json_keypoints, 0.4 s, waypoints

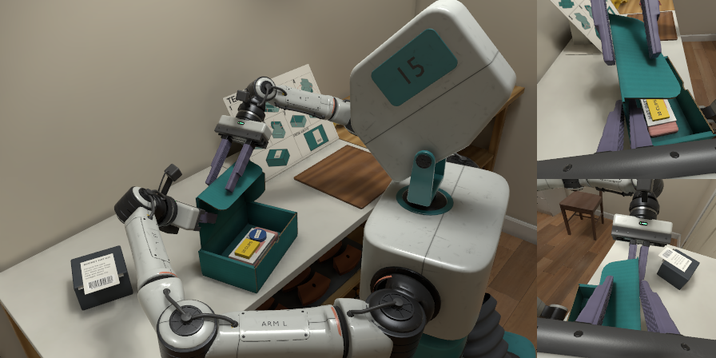R 528 20 1031, 0 79 -61, 100 0 0, 46. L 548 56 951, 0 -79 -62, -100 1 -1, 9. Base. Camera -58 747 1606, 45 -72 -52, -86 -50 -5
{"right": {"points": [528.1, -75.0, 1103.5, 495.1, 20.4, 1030.8, 560.9, 20.4, 1030.7]}, "left": {"points": [547.9, 150.8, 1024.8, 533.2, 56.4, 950.8, 562.3, 56.1, 951.1]}, "base": [0.0, 0.0, 0.000]}

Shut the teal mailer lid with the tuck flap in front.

{"right": {"points": [529.4, -75.5, 1101.3, 497.5, 19.2, 1027.2, 563.0, 19.3, 1028.1]}, "left": {"points": [548.2, 149.6, 1025.0, 513.7, 54.9, 951.3, 582.9, 54.8, 951.5]}, "base": [0.0, -0.1, 0.000]}
